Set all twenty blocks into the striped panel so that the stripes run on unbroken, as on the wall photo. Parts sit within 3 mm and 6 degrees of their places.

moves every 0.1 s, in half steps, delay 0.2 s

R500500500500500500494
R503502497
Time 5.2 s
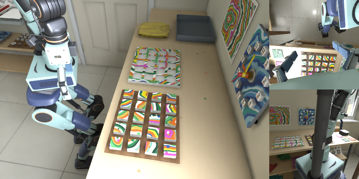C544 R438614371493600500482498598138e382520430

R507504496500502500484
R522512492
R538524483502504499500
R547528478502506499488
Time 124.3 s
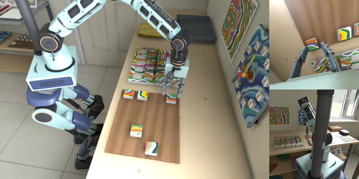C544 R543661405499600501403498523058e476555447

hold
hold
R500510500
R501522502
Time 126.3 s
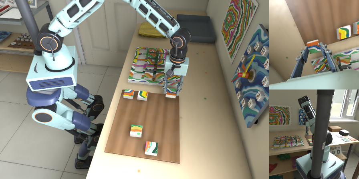C544 R542658409500600500403500525047e473552449

R462498631501554502500
R461502629500556503500
R461502629501556502500e450490580
R461500629501556502500
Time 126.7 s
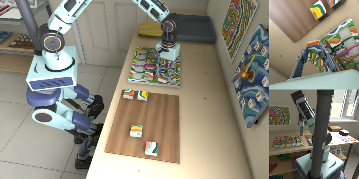C544 R536655434500600500418500557047e463545466

R461500629501556502500
R461500629500558500500
R462502628500556500500e447510570
R461504629501556502500e448518571
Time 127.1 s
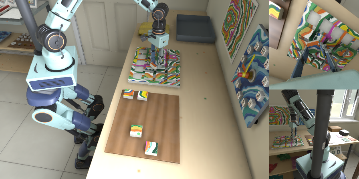C544 R527655462500600500449500586047e452543482

R461510629501556502500e451522566
R461514626501554502500e454526560
R465518612500546500500
R472516596500536500500
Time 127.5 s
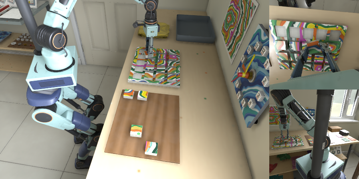C544 R519656490500600499488501599047e441546497

R481512564501522502500
R491506532503510500500
R496502511503504500500
hold
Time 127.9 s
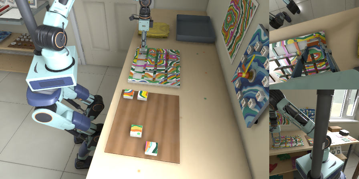C544 R513659510500600498515502599047e434552507

hold
hold
R502512499
R502522499500500497500
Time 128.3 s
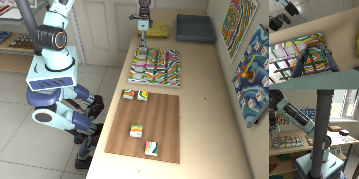C544 R513660511500600499517501599047e434552507

R502526499
R502524499
R502518499
R501510502500500500510
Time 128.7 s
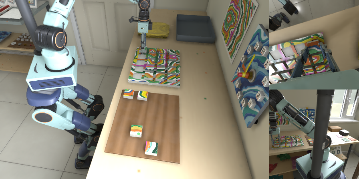C544 R513664511501600500517500599047e434553507

R500504500500500500504
hold
R500500500
hold
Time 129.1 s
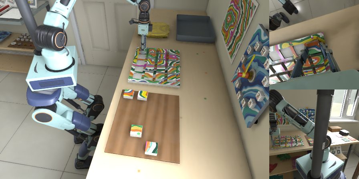C544 R513666511501600499517500599051e435554508

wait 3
R500486500e491496502
R499470498e487490498
R498460494502498499500e488482489
R496460483500494500507
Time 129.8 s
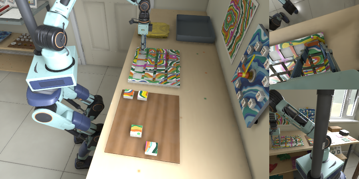C544 R513665511501600499517500599051e435554508

R490470455500484500500
R487482430500472500500
R482492402500458500500
R477498391498448501500e507452444
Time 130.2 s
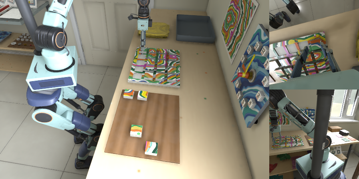C544 R512657507501600500511500599057e432549504

R475500382498446501500e510456438
R475500382498444501500e511458433
R475500379498442501500e511462430
R475500379498442501500e512466431
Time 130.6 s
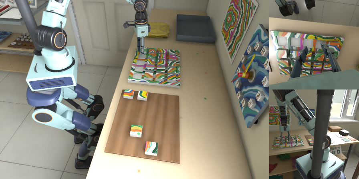C544 R508656487501600500481500598058e433538492

R475500382498444501500e512472431
R475500382498444501500e511476433
R476502381497444500500e510480436
R476504381497442500500e515486437
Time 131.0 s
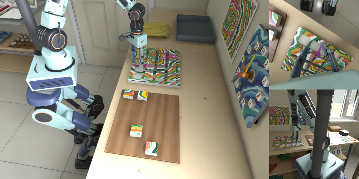C544 R501656458500600501438499578058e436530476

R475510382498444501500e518492442
R474516385498446501500e524498445
R478518395497454500500
R481518411497464500500
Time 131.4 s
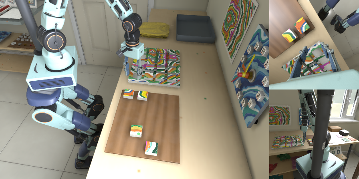C544 R495658433499600501411499546058e439527462

R487514440497478500500
R494508468498490501500
R496502490498496501500
hold
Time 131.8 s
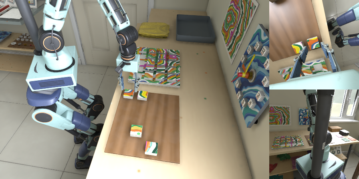C544 R491661414499600500402499521058e443528452

R501500502
hold
hold
hold
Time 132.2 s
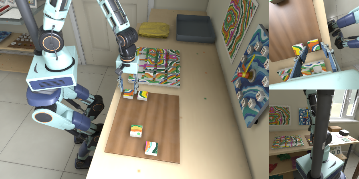C544 R490661413499600500402499519058e444528451

R500512500
R500522500
R500526500
R500520500500500500483
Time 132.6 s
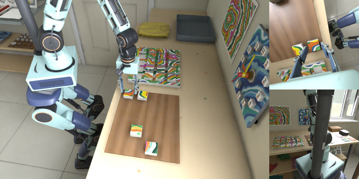C544 R491663413499600500402499519058e445528451

R500514500
R500506500
R500502500
hold
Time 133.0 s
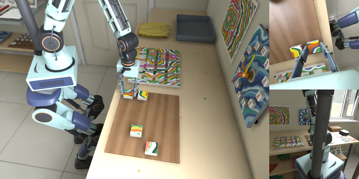C544 R491667413498600500402499519047e448530451

hold
R500500500502500499492
R500494500
R500486500500502500500
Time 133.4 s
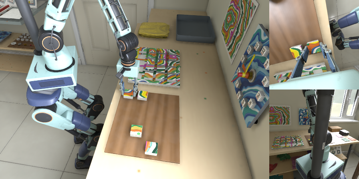C544 R491667413499600500402499519047e448530451

R501468507500504500500
R504456520500508500500e465482520
R511454549500522500500
R518462582500540500500
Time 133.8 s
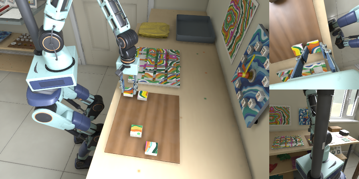C544 R491662414499600500402499521047e445528451

R525476608500558500500
R528492627500570500500e485510571
R531500634500576500500e490518583
R530500638500578500500e489524586
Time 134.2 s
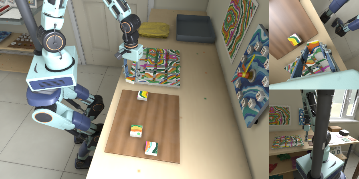C544 R495655432500600500415500552047e437526460

R530502635502578499500e489530586
R530504635502578499500e489538586
R530510635503578500500e492546586
R529514634503576500500e494554585
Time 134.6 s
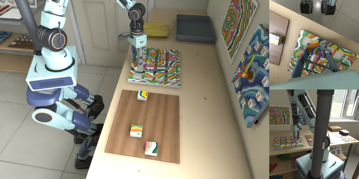C544 R502656462500600499457501590047e435531479

R525518618502562499500e496552572
R523516599502550499500e496546556
R517512565502530499500
R509506535502514499500
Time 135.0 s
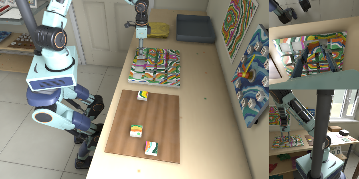C544 R508659489499600498506502600047e434543497

R502502511503506500500
R501500502
hold
hold
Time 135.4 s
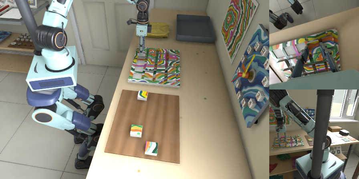C544 R510660496499600499517501599047e433547502

R500510500502498499500
R502522499503498500500
R502526499
R502522499
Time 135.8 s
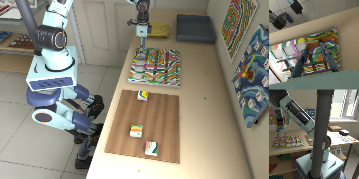C544 R510661496500600500516500599047e434547502

R500516500
R500510500500500500510
R500504500500500500504
hold
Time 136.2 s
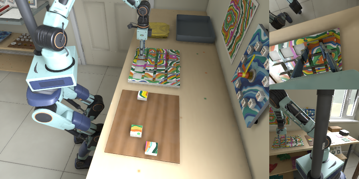C544 R511666496499600501516499599047e437549502

R500500500
hold
hold
hold
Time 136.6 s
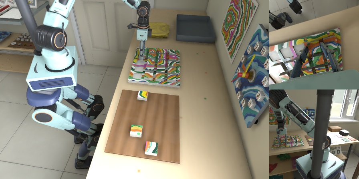C544 R510666495499600501516499599057e437549502

hold
hold
R500486500
R499472498
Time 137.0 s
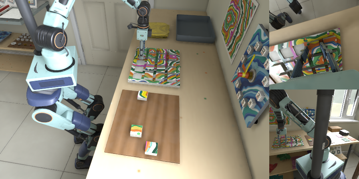C544 R510666496499600501516499599051e437549502

R499462493
R498462483500500500507e491482489
R500470457e497482484
R500482429e507480475
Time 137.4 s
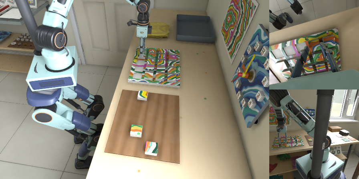C544 R510660495499600501516499599051e435547501

R501492404500502500500e518480466
R500498389e524482461
R499500382498502501500e527484458
R497500381e530488458
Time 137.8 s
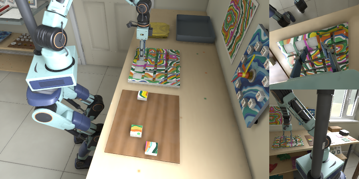C544 R510656478499600501517499599058e436542496

R499500382499502498500e533490458
R499502379e534492457
R499502382497502500500
R499504382497504500500
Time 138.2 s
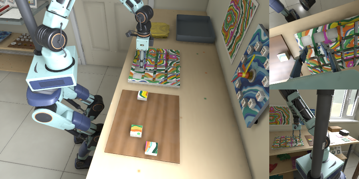C544 R509656452500600501518499598058e442539486

R500510381
R500514384e550514451
R499518395e547518457
R499518411497502500500
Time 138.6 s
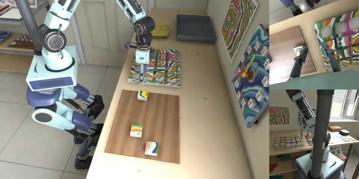C544 R509658427500600501520499598058e451539475

R499512440
R499506472
R499502490
R500502497
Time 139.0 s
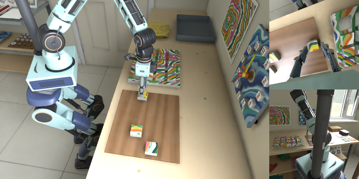C544 R508661410500600500521500598058e460542466

hold
R500500500
R500502500
R500510500
R498520501
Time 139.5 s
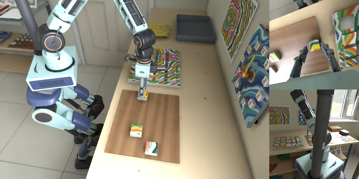C544 R508661409500600500521501598058e461542465

R500524503
R501522502500500500483
R500514500
R500506500
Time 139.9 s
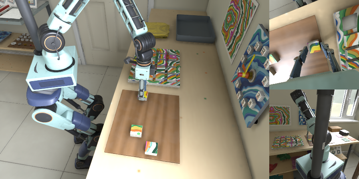C544 R508665410500600500521501598058e462544465

hold
hold
R500502500500500500492
hold
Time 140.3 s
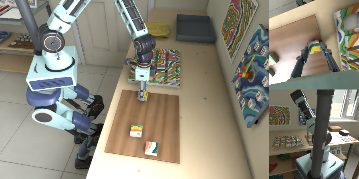C544 R508667410499600499521501598047e463544464

R500496500
R501486502
R499468508500496500500
R500456521500488500500e471478515
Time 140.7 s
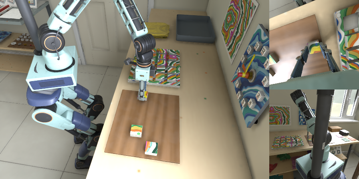C544 R508666410499600500521501598047e463544464

R499454551500470500500e456470522
R498464584500450500500e446466526
R498478610500428500500e440468525
R496492630501410502500e445472521
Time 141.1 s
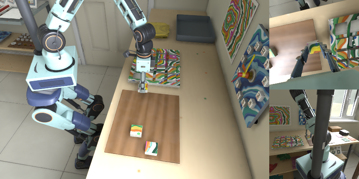C544 R508657417500600499505501600047e456539467

R497500637501402502500e452478518
R497504640501400502500e461484516
R497508640501402502500e470492518
R497512635500406500500e481498521
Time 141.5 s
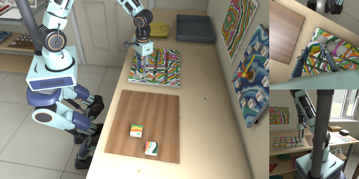C544 R508656445500600499441500581047e444533473

R497516622502420499500e490504522
R497516603503438500500
R498512571501462502500
R500506537502484499500
